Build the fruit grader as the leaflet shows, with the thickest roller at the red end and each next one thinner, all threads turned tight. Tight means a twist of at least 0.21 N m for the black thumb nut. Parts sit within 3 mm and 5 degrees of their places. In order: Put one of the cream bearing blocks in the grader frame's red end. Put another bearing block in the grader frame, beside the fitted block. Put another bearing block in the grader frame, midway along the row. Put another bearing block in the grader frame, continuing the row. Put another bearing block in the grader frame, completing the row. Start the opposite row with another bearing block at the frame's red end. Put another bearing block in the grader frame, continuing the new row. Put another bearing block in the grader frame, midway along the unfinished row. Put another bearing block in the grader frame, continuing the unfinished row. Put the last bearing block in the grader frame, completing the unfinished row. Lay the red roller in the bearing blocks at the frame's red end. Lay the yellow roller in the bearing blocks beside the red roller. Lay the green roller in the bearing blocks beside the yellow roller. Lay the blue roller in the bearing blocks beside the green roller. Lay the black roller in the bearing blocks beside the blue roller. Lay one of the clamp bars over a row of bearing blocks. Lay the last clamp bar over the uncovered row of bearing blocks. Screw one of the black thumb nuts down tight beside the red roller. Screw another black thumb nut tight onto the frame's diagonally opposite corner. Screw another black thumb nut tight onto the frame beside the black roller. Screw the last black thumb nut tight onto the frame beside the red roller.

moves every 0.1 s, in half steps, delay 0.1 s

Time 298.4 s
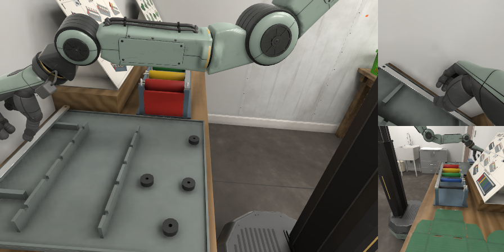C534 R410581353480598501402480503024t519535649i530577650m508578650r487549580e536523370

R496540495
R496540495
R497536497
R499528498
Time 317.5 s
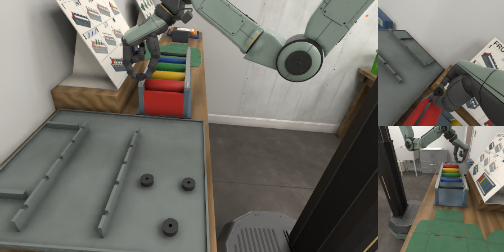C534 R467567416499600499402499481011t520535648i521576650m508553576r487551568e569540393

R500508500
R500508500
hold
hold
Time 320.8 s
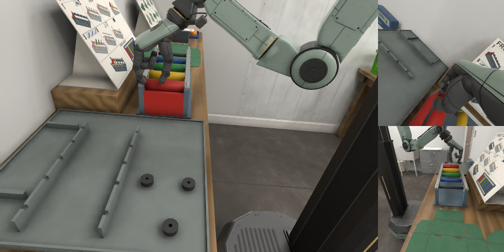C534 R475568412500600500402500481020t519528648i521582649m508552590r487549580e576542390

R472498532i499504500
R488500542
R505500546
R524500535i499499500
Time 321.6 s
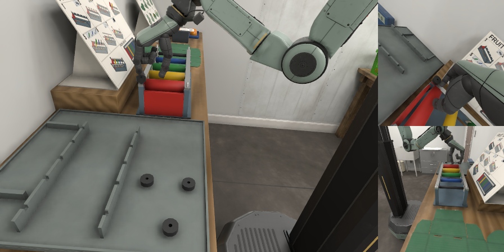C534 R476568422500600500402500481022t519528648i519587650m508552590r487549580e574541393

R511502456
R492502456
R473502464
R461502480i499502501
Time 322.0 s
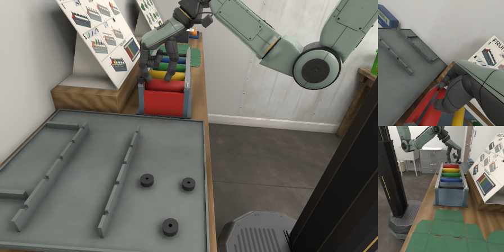C534 R479568415500600500402500482020t519528648i520582649m508552589r487549580e579543389

R458500499i499504501
R462498519
R472498532i499503500
R490500542
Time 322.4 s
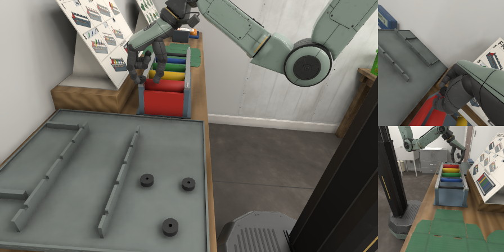C534 R471568413501600500402501481021t519528648i520584650m508552590r487549580e572541391

R508500544i499500500
R525500533
R537500519i499498500
R539500500i500497500
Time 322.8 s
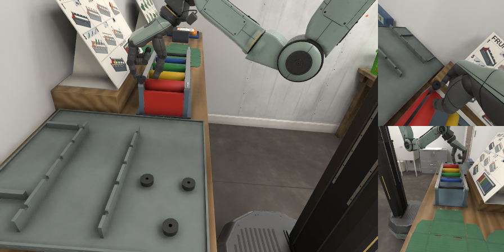C534 R471568421500600500402500481023t519528648i519587650m508552590r487549580e571540394

R539500483
R527500467i500494499
R513500455i500496499
R494502455
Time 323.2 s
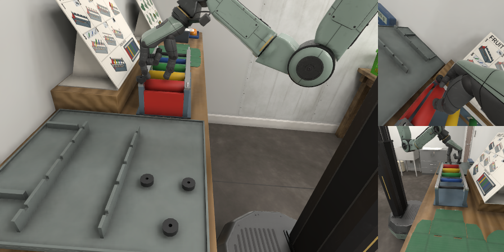C534 R479568420500600500402500482020t519528648i520583650m508552589r487549580e578542391

R473502464i499502500
R463502481
R458500499i499504501
R462498519
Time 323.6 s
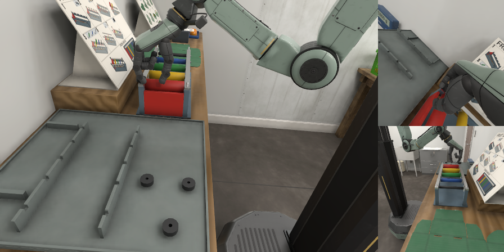C534 R475568412500600500402500481020t519528648i520582649m508552590r487549580e576542390

R471498530i499504501
R484500524i499502500
hold
hold
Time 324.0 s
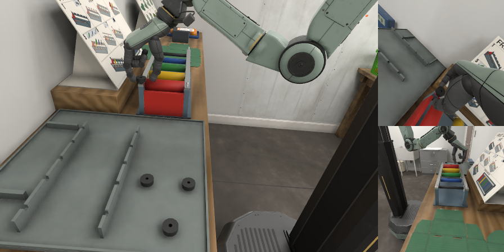C534 R468568416500600500402500481022t519528648i520586650m508552590r487549580e570540393

Ri500499500
R501500502
R503500518
R511498535
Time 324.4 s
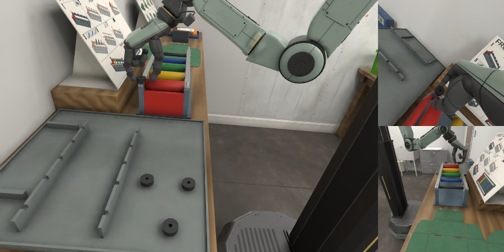C534 R469568416500600500402500481022t519528648i520586650m508552590r487549580e570540393

R525498533i500498499
R537500521i500496499
R542500501
R540500483
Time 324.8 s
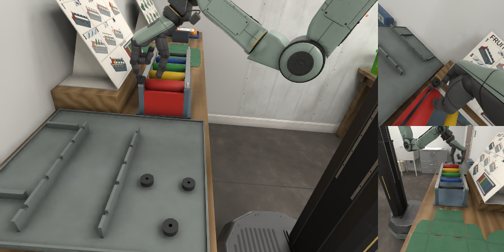C534 R473568423500600500402500481022t519528648i519586650m508552590r487549580e573541394

R527500467
R510500458
R490502461
R475502467i499502500
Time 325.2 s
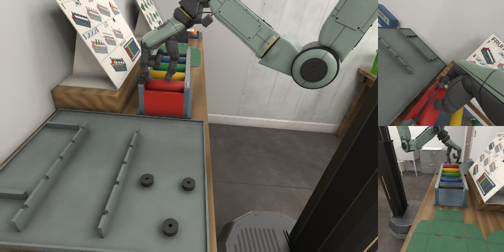C534 R480568417500600500402500481020t519528648i520582649m508552589r487549580e579543390

R463500481
R457500497i499504501
R460500517i499505501
R471500534i499505501
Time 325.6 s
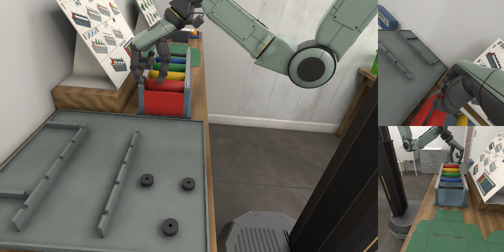C534 R473568412501600500402500481020t519528648i520582649m508552590r487549580e574542390

R489498544
R506498545
R526500535i499499500
R537500521
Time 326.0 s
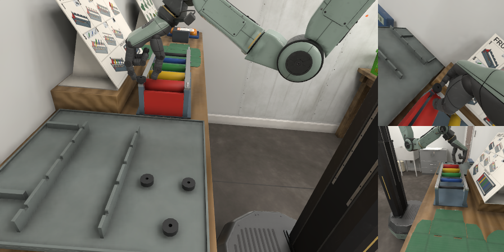C534 R470568420500600500402500481023t519528648i519588650m508552590r487549580e570540394

R539500500i500498500
R538500481i500496499
R528500468
R512502458
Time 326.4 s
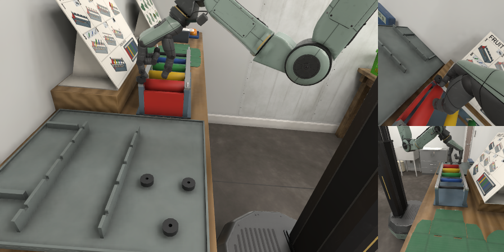C534 R478568421500600500402500482022t519528648i519586650m508552590r487549580e576542392

R492502456
R475502463
R463502479
R458502499i500502500
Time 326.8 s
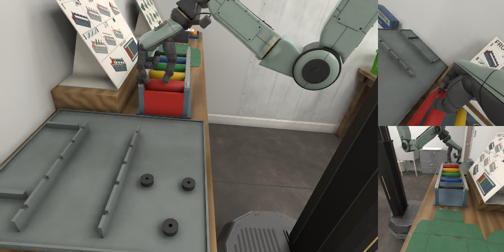C534 R477568412500600500402500481020t519528648i520583649m508552589r487549580e578543389

R460498519
R470498531i499504501
R476502526
R483504512
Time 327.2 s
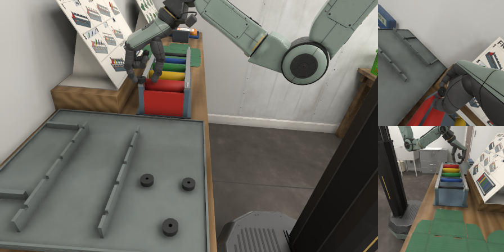C534 R469568414501600500402500481022t519528648i520586650m508552590r487549580e571540392

R492504501
Ri500499500
R499498498
hold
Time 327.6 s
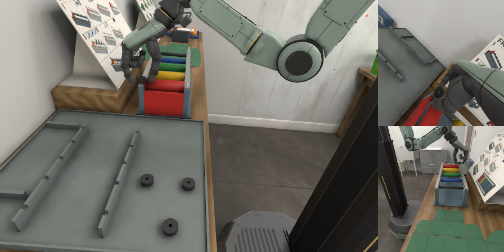C534 R467569416500600500402500481022t519528648i520586650m508552590r487549580e569540393

Ri500499500
hold
hold
R501500502
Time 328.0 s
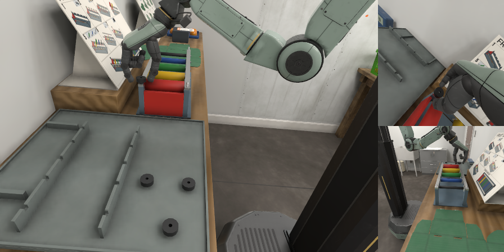C534 R467569416500600500402500481022t519528648i520586650m508552590r487549580e569540393

hold
hold
hold
R502496499
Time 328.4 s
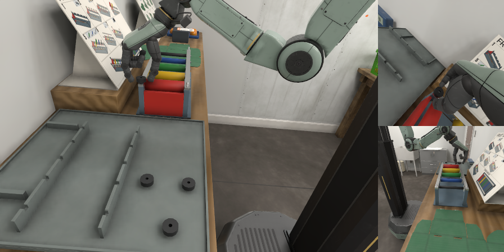C534 R467569416500600500402500481022t519528648i520586650m508552590r487549580e569540393

R507494501
R514496518
R519500533
R527502532
